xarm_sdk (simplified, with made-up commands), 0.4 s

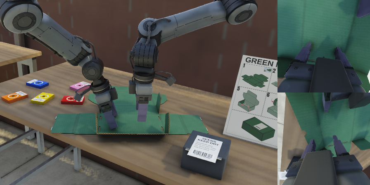R 263 35 88, 11 -1 -99, 98 -13 11, 60. L 353 117 19, -5 -34 -94, -99 15 0, 80. Base. Camera -575 251 525, 90 -22 -39, -22 -98 5
right.set_servo_cartesian([263.4, 34.9, 88.1, 173.7, -0.2, 82.2])
right.set_gripper_position(542)
left.set_servo_cartesian([353.3, 116.8, 19.2, -179.8, -20.1, -98.9])
left.set_gripper_position(724)
base.move(0.0, 0.0, 0.0)

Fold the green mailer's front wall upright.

right.set_servo_cartesian([224.1, 37.3, 70.1, 174.8, 0.0, 81.9])
left.set_servo_cartesian([350.1, 118.6, 10.0, -179.8, -20.1, -98.9])
left.set_gripper_position(723)
base.move(0.2, 0.0, 0.0)
